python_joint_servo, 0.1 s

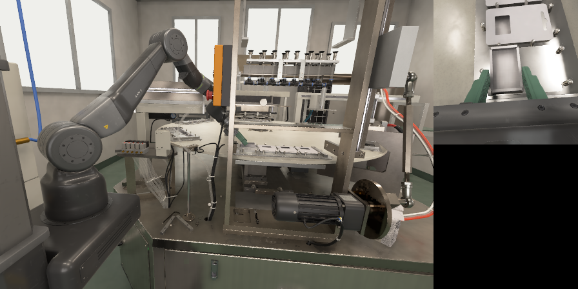R joints 36 53 57 133 -50 79, 593 -480 360, 1 -70 -72, -100 -1 -1, 48. Torso joints 541. Camera -408 -424 574, 97 8 -23, 9 -100 3
arm.servo_j([0.620, 0.929, 1.000, 2.323, -0.874, 1.377])
arm.gripper.move(0.048)
torso.move(0.541)

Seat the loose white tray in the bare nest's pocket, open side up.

arm.servo_j([0.620, 0.937, 1.001, 2.318, -0.868, 1.386])
arm.gripper.move(0.046)
